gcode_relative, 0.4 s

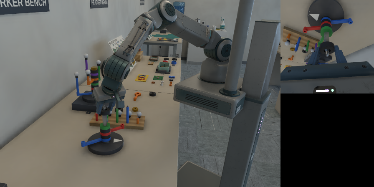R 251 599 167, 47 -16 -87, 31 95 -1, 39. Base. Camera -360 1142 563, 58 -72 -37, -77 -63 3

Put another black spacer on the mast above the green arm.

G91 G1 X0.4 Y-0.7 Z-45.4 A0.0 B0.0 C0.0 S1.1
